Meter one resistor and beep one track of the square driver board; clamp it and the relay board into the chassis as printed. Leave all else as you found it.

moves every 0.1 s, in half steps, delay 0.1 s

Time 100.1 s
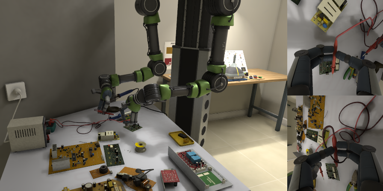C519 R451621519494572431453559566003t500491627i512510630m488510630e524572600 L479627508456590504437466570001t500509628i512490630m488490630e594574523

R562508453488494503500 L515484480495498553500
R565508457488496503500 L515486480492498551500
R566510460488496503500 L515486480492498551500
R570512466490496501500 L514486482492498551500
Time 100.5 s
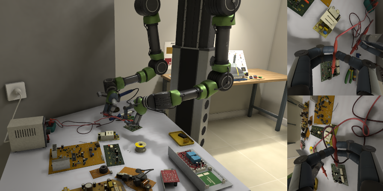C519 R460622512495567426450562561003t500491627i512510630m488510630e526571604 L481624505433574502448452570001t500509628i512490630m488490630e602573528

R567516471490496502500 L514486482495498553500
R562520476 L512486481495500553500t500487492m500516489
R551524483494498501500 L511486479495498553500
R538526488 L511488479494498551500
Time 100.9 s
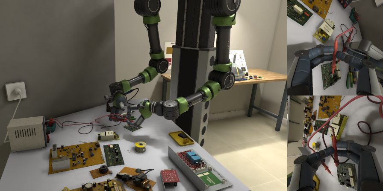C519 R470624507495564423449564557003t500491627i512510630m488510630e527570609 L482622502415553500463441572001t500509628i512490630m488490630e605572531

R523528494 L510500483495498545500
R512526497 L509512485495498536500
R506520499 L506522490498498523500
R502514500 L503524495
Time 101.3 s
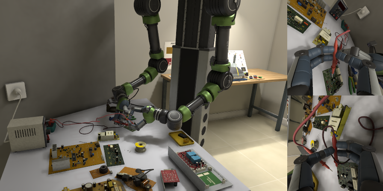C519 R474629505496563423449565556003t500491627i512510630m488510630e526570611 L483622499405532498476436573001t500509628i512490630m488490630e603573531

L502518500
hold
hold
hold
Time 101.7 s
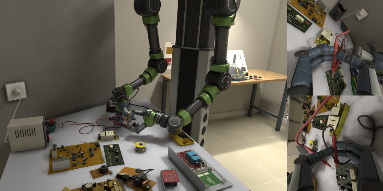C519 R474630505496563422449565556003t500491627i512510630m488510630e525570611 L483624499404529497478435573001t500509628i512490630m488490630e600573529

Lt500487493i500516489
hold
hold
R500502502 L502504501497496497500
